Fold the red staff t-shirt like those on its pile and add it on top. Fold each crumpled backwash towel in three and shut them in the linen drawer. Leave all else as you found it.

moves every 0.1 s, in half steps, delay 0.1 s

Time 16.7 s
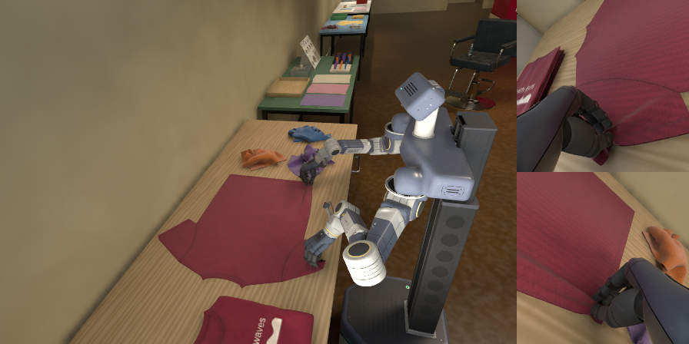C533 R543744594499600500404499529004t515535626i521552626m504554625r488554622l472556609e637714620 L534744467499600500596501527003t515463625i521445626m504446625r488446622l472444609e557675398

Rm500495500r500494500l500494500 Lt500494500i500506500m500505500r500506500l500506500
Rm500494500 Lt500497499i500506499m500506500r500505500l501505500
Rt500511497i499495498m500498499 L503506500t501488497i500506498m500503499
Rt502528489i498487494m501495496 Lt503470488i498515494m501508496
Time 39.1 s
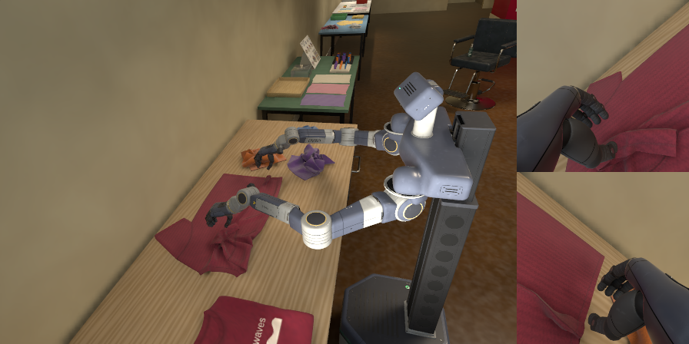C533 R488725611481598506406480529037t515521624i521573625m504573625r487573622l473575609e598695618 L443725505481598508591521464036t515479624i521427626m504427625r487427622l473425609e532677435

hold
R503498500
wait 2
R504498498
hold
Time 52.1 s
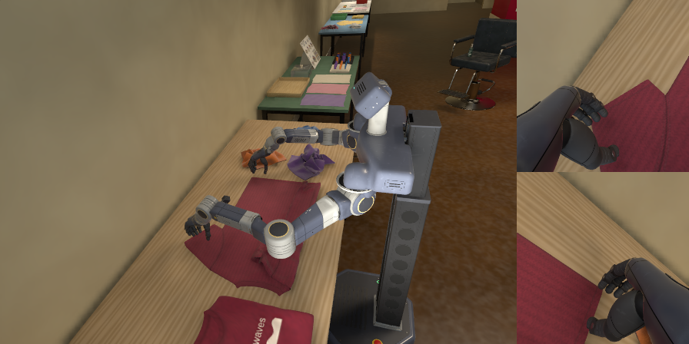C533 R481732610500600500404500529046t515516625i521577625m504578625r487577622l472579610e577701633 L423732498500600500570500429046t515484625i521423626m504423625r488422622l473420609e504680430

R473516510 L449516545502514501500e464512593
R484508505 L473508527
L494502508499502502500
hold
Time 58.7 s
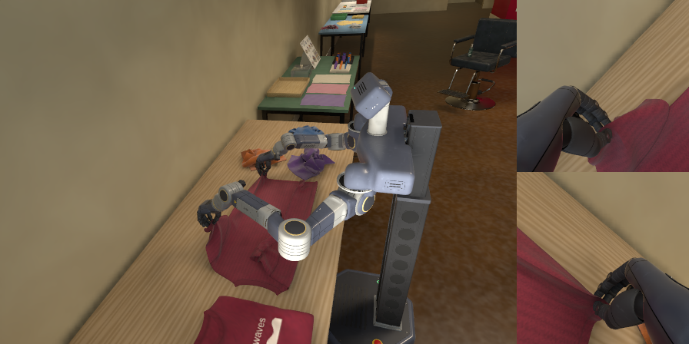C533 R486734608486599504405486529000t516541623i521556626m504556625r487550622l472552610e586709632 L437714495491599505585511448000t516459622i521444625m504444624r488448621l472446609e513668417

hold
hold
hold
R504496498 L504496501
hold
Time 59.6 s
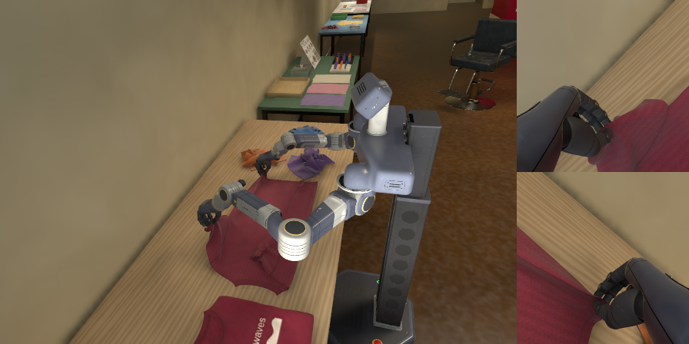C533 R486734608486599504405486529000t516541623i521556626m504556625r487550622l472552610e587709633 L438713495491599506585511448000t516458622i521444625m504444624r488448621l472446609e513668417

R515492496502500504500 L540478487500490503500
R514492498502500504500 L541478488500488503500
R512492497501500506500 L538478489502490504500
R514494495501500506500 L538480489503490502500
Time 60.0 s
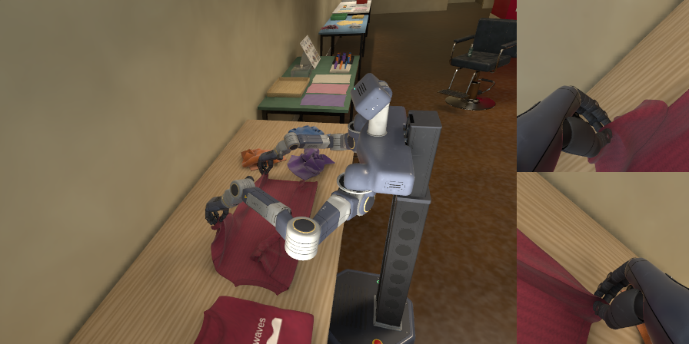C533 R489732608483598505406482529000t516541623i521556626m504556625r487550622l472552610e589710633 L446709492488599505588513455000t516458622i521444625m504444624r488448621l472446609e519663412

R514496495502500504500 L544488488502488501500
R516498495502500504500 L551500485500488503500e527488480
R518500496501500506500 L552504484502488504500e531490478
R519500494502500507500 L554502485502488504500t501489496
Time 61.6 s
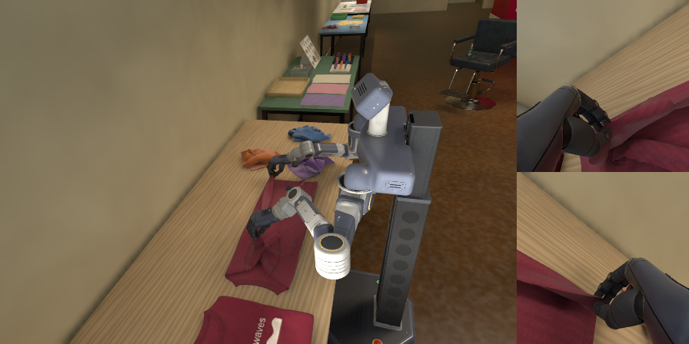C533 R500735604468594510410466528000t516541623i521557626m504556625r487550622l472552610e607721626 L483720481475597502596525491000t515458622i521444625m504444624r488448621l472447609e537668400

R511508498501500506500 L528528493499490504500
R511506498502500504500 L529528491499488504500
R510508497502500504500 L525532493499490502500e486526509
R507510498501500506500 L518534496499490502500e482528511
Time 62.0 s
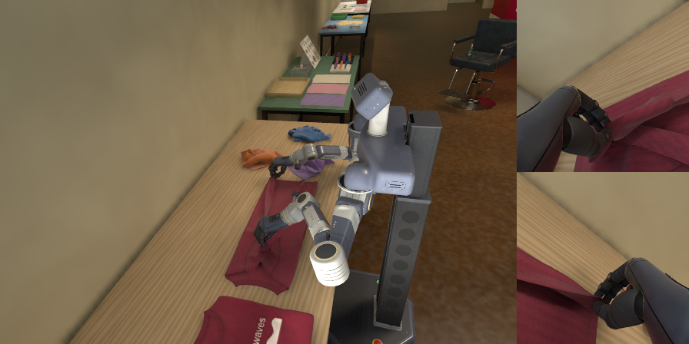C533 R502737604464593511411462527000t516541623i521557626m504556625r487550622l472552610e611724623 L488727479472596501596528499000t515458622i521444625m504444624r488448621l472447609e535676400

R506510499501500506500 L515534496499490504500e483534512
R506510499502500504500 L515534496499490504500e485538514
R506510499502500504500 L517534498500490503500e485538516
R507508498 L515532496499490502500
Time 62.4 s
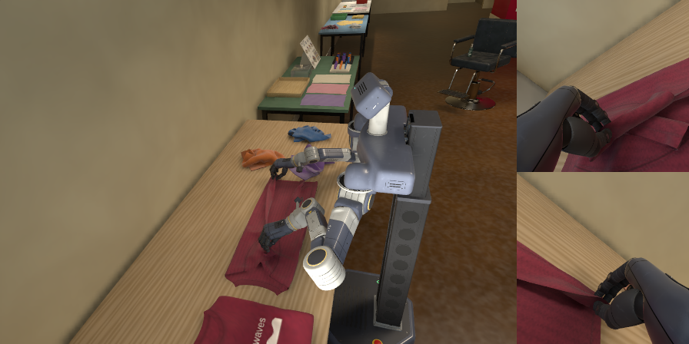C533 R502739603461591512413459527000t516541623i521557626m504556625r487550622l472552610e615725619 L491735478470595498595530506000t515458622i521444625m504444624r488448621l472447609e532683403

R506504499500500503500 L510520497499494502500t502489496
hold
hold
hold
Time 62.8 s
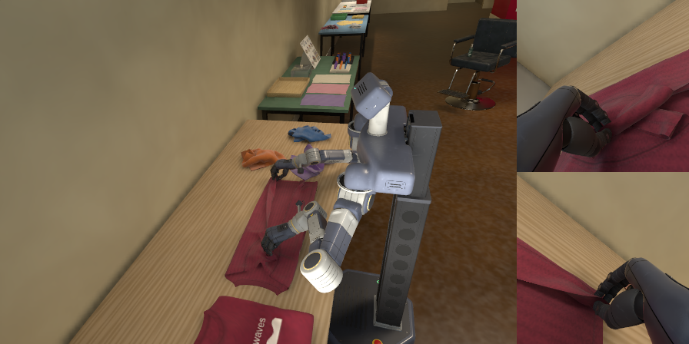C533 R503740603459590513414457527000t516541623i521557626m504556625r487550622l472552610e618726618 L493738478469595497595531510000t515458623i521444625m504444625r488448621l472447609e530688404

hold
hold
L501500498
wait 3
R497496500 L496496502
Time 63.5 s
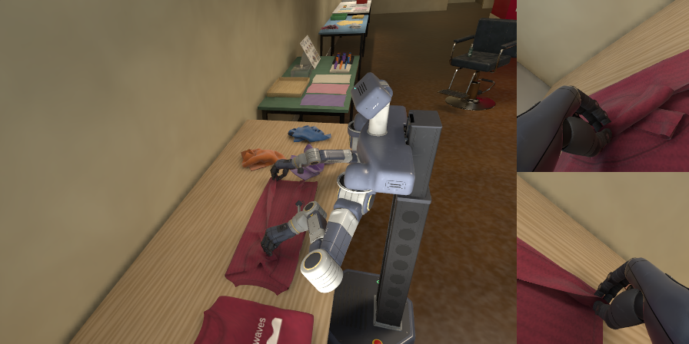C533 R503740603459591513414458527000t516541623i521557626m504556625r487550622l472552610e617726618 L493738478469595497595531510000t515458623i521444625m504444625r488448621l472447609e531688404

R494492501 L490492503
R494490501 L488492503
R496490502 L490494503
R497492500 L496496502
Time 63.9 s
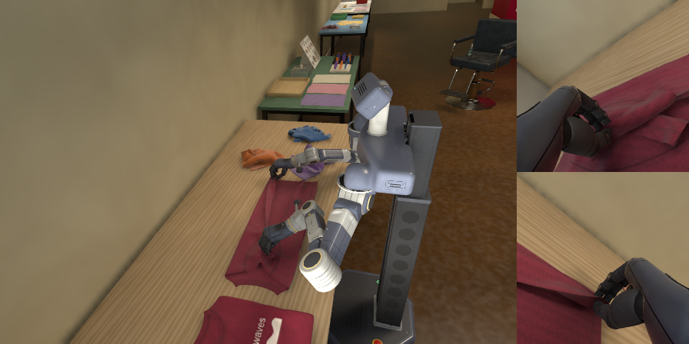C533 R502739603460591513414458527000t516541623i521557626m504556625r487550622l472552610e616726619 L490737479469595497595531510000t515458623i521444625m504444625r488448621l472447609e530687405

hold
hold
hold
R504498501t501509496i500493497m500498498r500503500l499503500 L503498500t501493497i500506498m500501499r499498501l500497500
R507498500t500496500i500504499m500507500r500509500l498512501 L506496499t501506500i500495500m500492500r499490501l499491501
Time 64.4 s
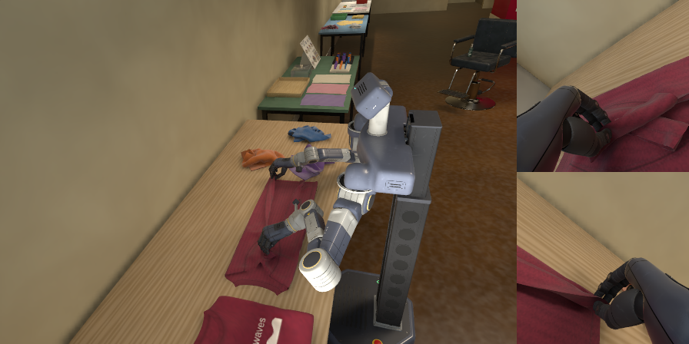C533 R501738604460591513414458527000t516541623i521557626m504556625r487550622l472552610e615726619 L490737479469595497595531509000t515458622i521444625m504444625r488448621l472447609e530687405

R508498499t499482502i500515500m500514500r500520500l499521500 L507496500t500519502i500484501m500484501r499479501l499483501
R510496497t499478502i500518500m500518500r500523500 L507496500t500523502i500481501m500484501r500482500l500483500
R508496496t499480501r500516500 L507498500m500488501r501490499
R507496498t500490500m500507500r500508500l502508499 L507498500r501493499l501491499
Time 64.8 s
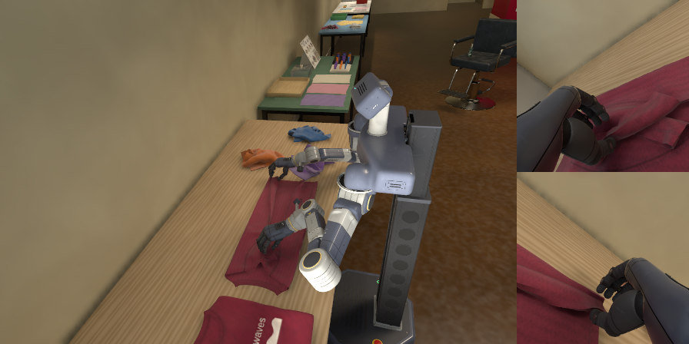C533 R503738603459591513414457527032t515524625i521571625m504571625r487571622l471572610e616726619 L491736479469595497595531510033t515476624i521428626m504428625r487429622l471429610e530687405

R507496498t500497500 L507496500
R508498499 L507496500
R508498499l500501500 L507498500
R507496498 L507498500
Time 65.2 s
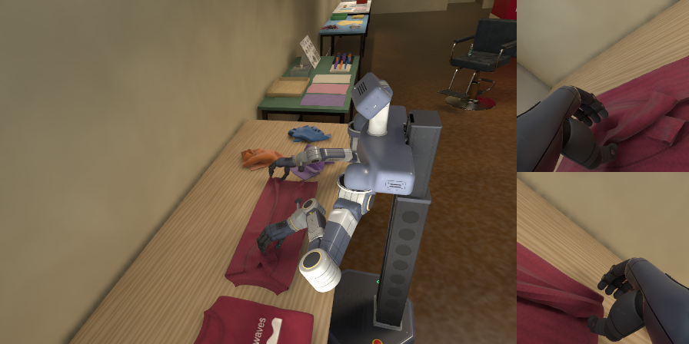C533 R504737603459591513414457527042t515518624i521575625m504575625r487575622l473578609e617726619 L492736479469595497595531510042t515482624i521425626m504425626r488424621l472423609e530688405

R507496498 L507496500
R507498498 L507496500
R506498499
hold
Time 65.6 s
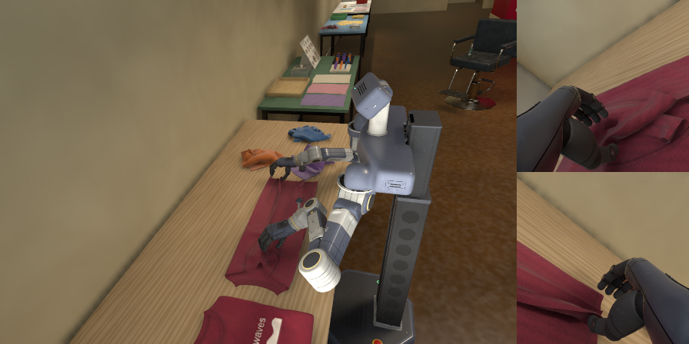C533 R505737603460591513414458527042t515518624i521575625m504575625r487575622l472578609e618726618 L493735479469595497595531510042t515482624i521425626m504425626r488424621l472423609e529688405

hold
hold
R504470501497500490500e472474534 L502472504501504496500e498478496
R510442500494500481500e446450559 L506446509500510490500
R510432497494500478500e433442563 L508436513500512487500
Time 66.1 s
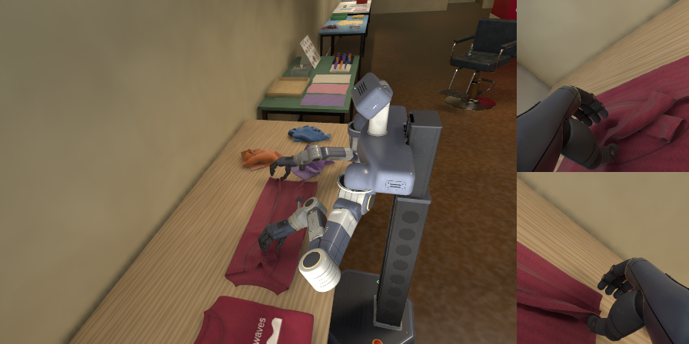C533 R505734603462592512412460527042t515519624i521575625m504575625r487575622l472578609e616723621 L493733479471596497595530509042t515482624i521425626m504425626r488424621l472423609e529686405

R510432497494500478500e432440554 L508438513501512488500
R510430497494500478500e433432550 L507438510501512488500
R510436497493500480500 L508442509501512488500
R507460498 L505462506500508493500
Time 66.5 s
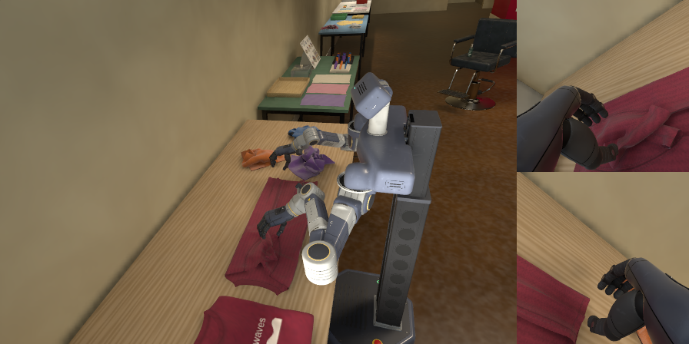C533 R508720602478597507407477529042t515519624i521575625m504575625r487575622l472578609e602710633 L495719482479598500598521500042t515482624i521425626m504425626r488424621l472423609e530678403

R504486498498500496500
hold
L503500500
hold
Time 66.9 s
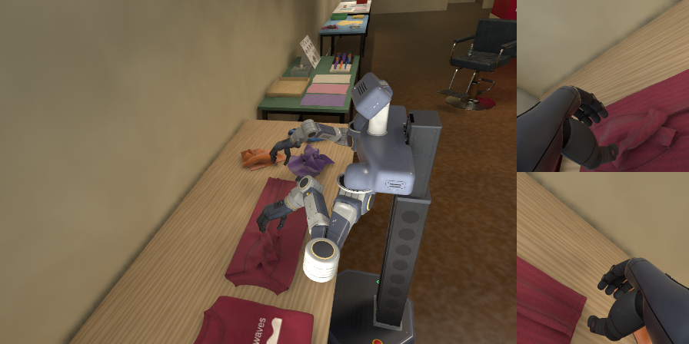C533 R509715602483598505406483529042t515519624i521575625m504575625r487575622l472578609e597705636 L495715483483598500598517496042t515482624i521425626m504425626r488424621l472423609e530675403

B499503494
B497508484
B495514472
B493519461
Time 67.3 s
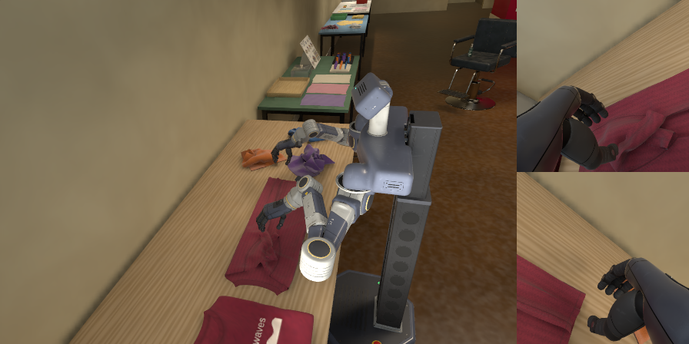C533 R512715603484598505407483532042t515519624i521575625m504575625r487575622l472578609e600705634 L495715485483598501598517493042t515482624i521425626m504425626r488424621l472423609e528675403

B491524451
B489529443
R501498498 B488533436
B488535430
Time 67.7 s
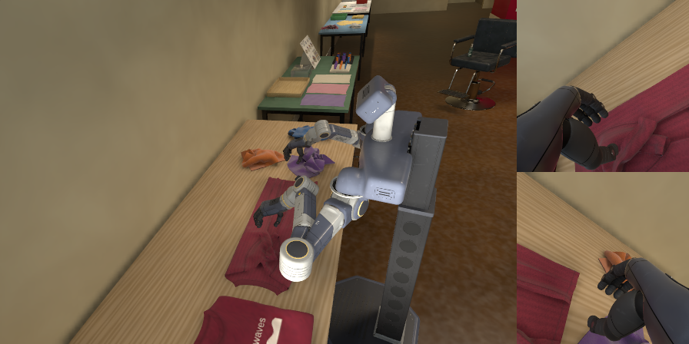C533 R528715604484598508413483547042t515519624i521575625m504575625r487575622l472578609e618705623 L492715490483598504596518478042t515482624i521425626m504425626r488424621l472423609e513675404

B488537426
B487539424
B487539423
B487538424
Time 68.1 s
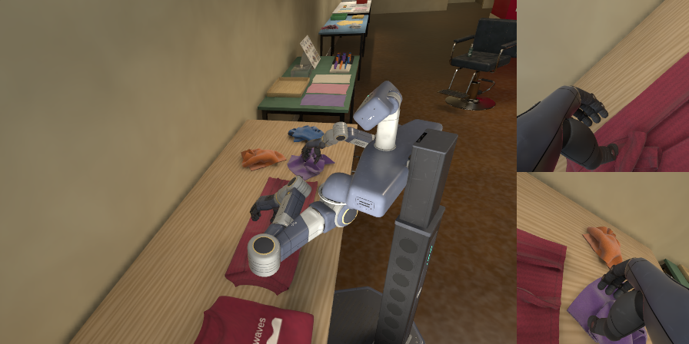C533 R550715601487598511426483565042t515519624i521575625m504575625r487575622l472578609e642705600 L490715498484598507588517457042t515482624i521425626m504425626r488424621l472423609e491675410

B488537427
B488534432
B489531439
B491527447
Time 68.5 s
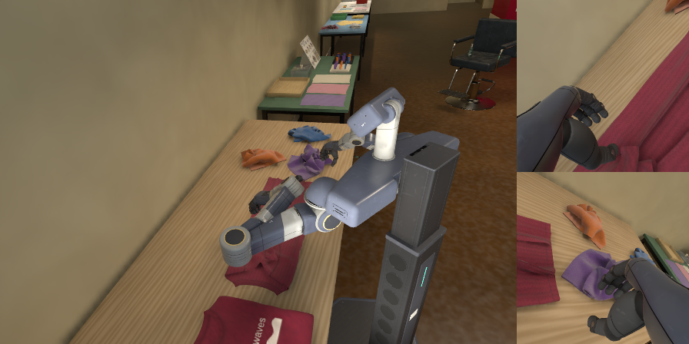C533 R570715594490598514442482580042t515519624i521575625m504575625r487575622l472578609e660705572 L489715506486598511577517439042t515482624i521425626m504425626r488424621l472423609e471675420

B492522455
B494516465
B496511477
B498506489
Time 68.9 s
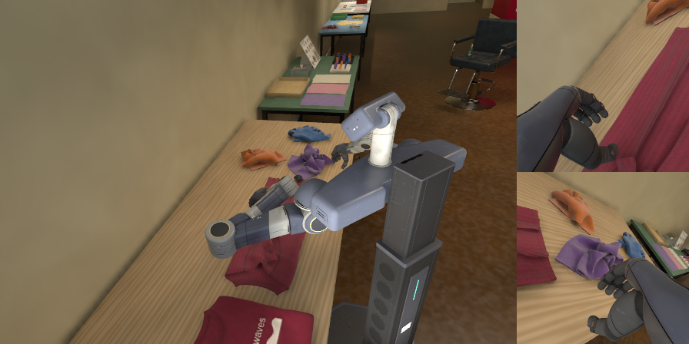C533 R581715588491598515453482586042t515519624i521575625m504575625r487575622l472578609e668705552 L489715511488598512569517429042t515482624i521425626m504425626r488424621l472423609e459675429

hold
hold
hold
hold
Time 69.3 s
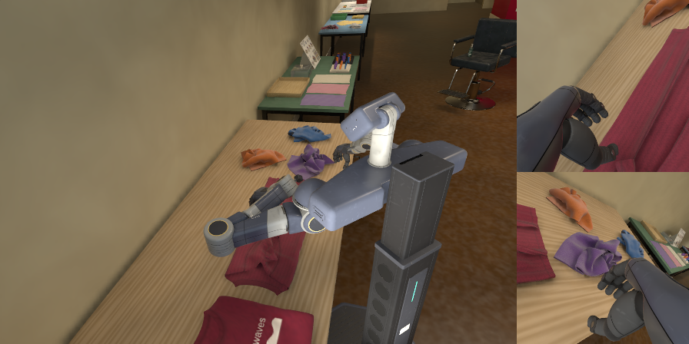C533 R582715587492598515453483587042t515519624i521575625m504575625r487575622l472578609e669705550 L489715512488598512568517429042t515482624i521425626m504425626r488424621l472423609e458675431

hold
R487506498498504499500t500495500i500505500m500505500r500505500l500505500 L503506532498512499500t500504500i500496500m500496500r500496500l500495500
R474512498496510499500 L506512569496524499500t500505500i500495500m500495500r500495500l500494500
R467516501496510499500 L505516584496528499500e489504554
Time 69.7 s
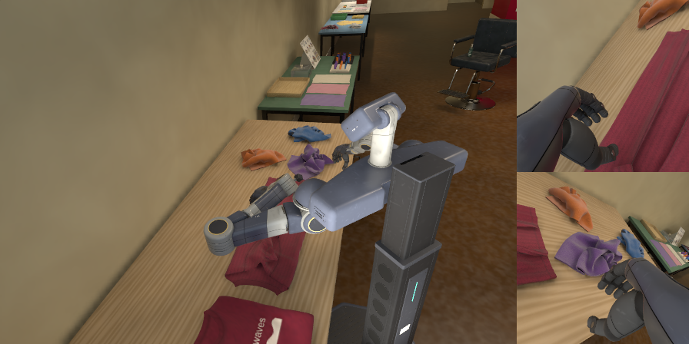C533 R580716587492599515455484588046t515517625i521577625m504578625r487578622l472580609e668705551 L490716516489599512563516424045t515483624i521423626m504423626r488422621l472420610e457676432

R467516501497510498500 L506516582496530499500e493500550
R470514497497510498500 L508514580496530499500e495506551
R471514496496512499500 L509512579498528499500e498506553
R470516497496512499500 L508514580498528499500e499506552
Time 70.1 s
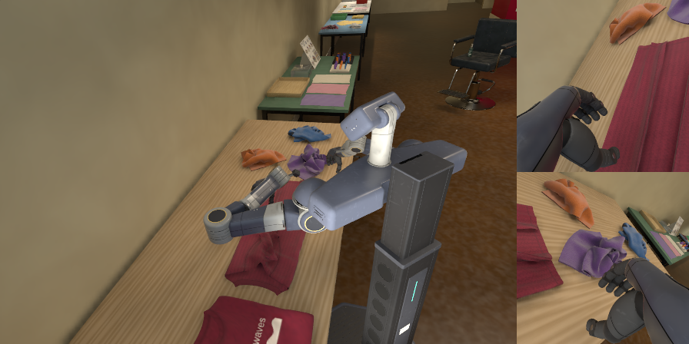C533 R573719587495599512462487592051t515514624i521580625m504580625r487580622l472582609e659704557 L491719535492599510545512412051t515486624i521420626m504420626r488419621l472417609e456676445

R468514499496510499500 L506514582497530498500e502504554
R468514499496510499500 L506514582496530499500e504506558
R468516499496510499500 L508514580497528500500e506504559
R468514499497510498500 L508514580498528499500e510506560
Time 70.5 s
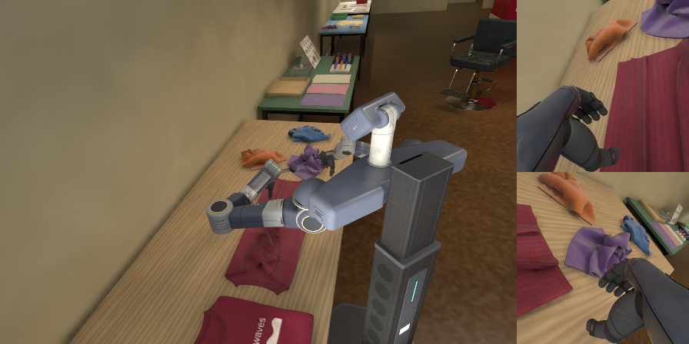C533 R566723587496600508470491595051t515514624i521580625m504580625r487580622l472582609e650704562 L493723553495600508525509404052t515486624i521420626m504420626r488419621l472417609e456677457

R470512497497510498500 L508514580497528498500e513508562
R470514497496510499500 L508514580497528498500e517506565
R470516497496512499500 L508514580498530499500e521510568
R470514500496512499500 L506514582498530499500e526512569
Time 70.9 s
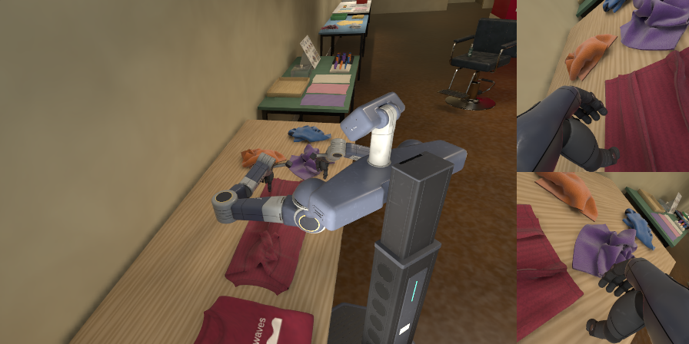C533 R559727587498600505478494597051t515514624i521580625m504580625r487580622l472582609e641704565 L494727571498600505504505400052t515486624i521420626m504420626r488419621l472417609e459678471

R470514500496510499500 L509514582497528498500
R470514497497510498500 L508512580496528499500
R470514497497510498500 L506514582497528500500
R468514499497510500500 L506514582498528499500
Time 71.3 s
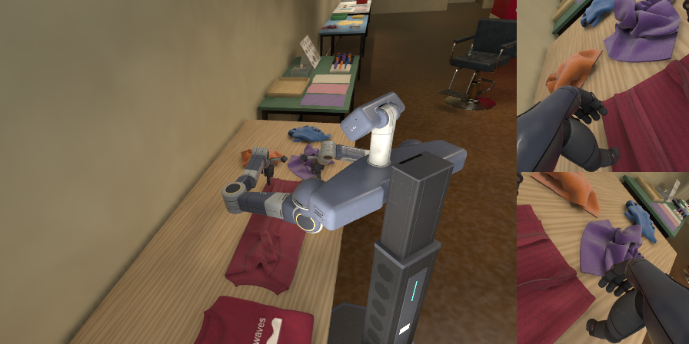C533 R552730587500600502486498599051t515514624i521580625m504580625r487580622l472582609e631704567 L495730589499600501482501402052t515486624i521420626m504420626r488419621l472417609e466681486

R471514499497510500500 L508512576498526499500
R484508498 L507508545498516499500
L503502512500506500500
R500498497500500500500
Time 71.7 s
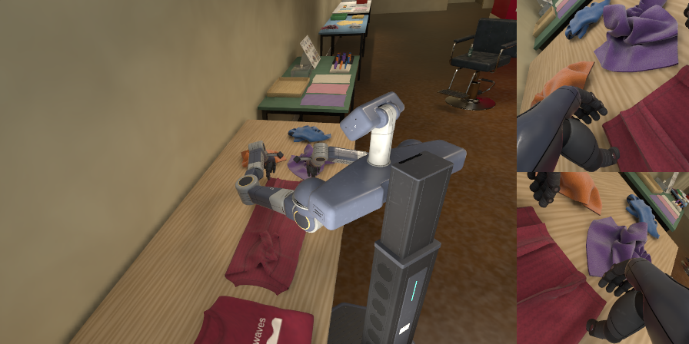C533 R547733587500600500492500600051t515514624i521580625m504580625r487580622l472582609e624704567 L497733602500600499467499406052t515486624i521420626m504420626r488419621l472417609e477684501

hold
hold
R503510500 L501512498
R503520500 L504522498
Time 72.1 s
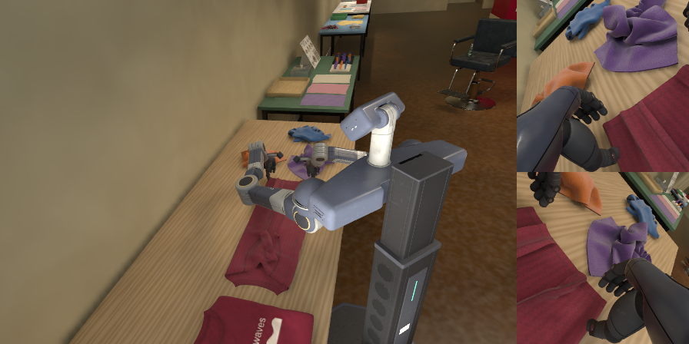C533 R547733587500600500492500600051t515514624i521580625m504580625r487580622l472582609e624704567 L496733602500600500467500406052t515486624i521420626m504420626r488419621l472417609e477684501

R501526498e507508498 L505524496e504508501
R500526500 L504524495e503510502
R502524501 L502524497e504512501
R503524500 L502524497
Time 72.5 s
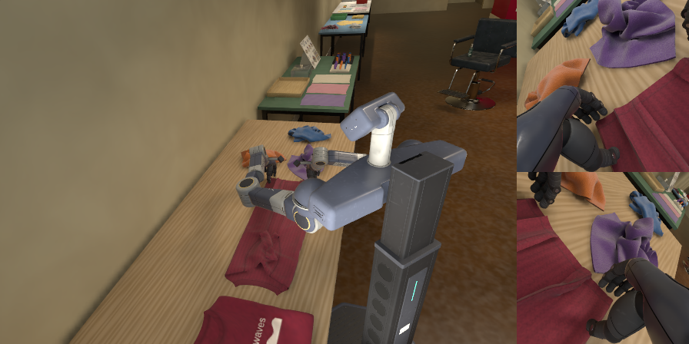C533 R547738587500600500491500600051t515514624i521580625m504580625r487580622l472582609e625706567 L497739602500600500467500406052t515486624i521420626m504420626r488419621l472417609e478686501

R501518498 L501516498
R501510498 L501510498
R501508498 L502508497
R501508498 L502508497
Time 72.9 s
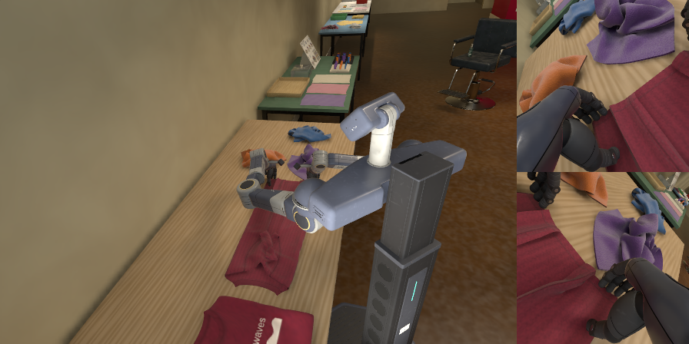C533 R547742587500600500492500600051t515514624i521580625m504580625r487580622l472582609e626708566 L497742602500600500467500406052t515486624i521420626m504420626r488419621l472417609e478688501

R501508498 L501508498
R501508498 L501508498
Li500500499
Lm500499500
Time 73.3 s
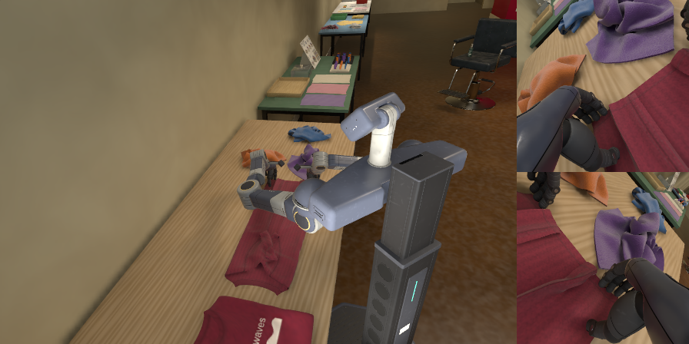C533 R547743587500600501492499600052t515513624i521580625m504580625r487580622l472582609e626709565 L497743602500600500467500406052t515487624i521420626m504420625r488419621l472417609e478689501

hold
hold
R501506496t500506500i500496501m500496501r500495500l500496500 L499506494t500495500i500504500m500503500r500504500l500503500
R500506493t500514500i500488500m500489500r500488500l500488500 L499506492t500488500i500512500m500511500r500512500l500511500
R502504491m500488500r500488500 L499506492t500488500
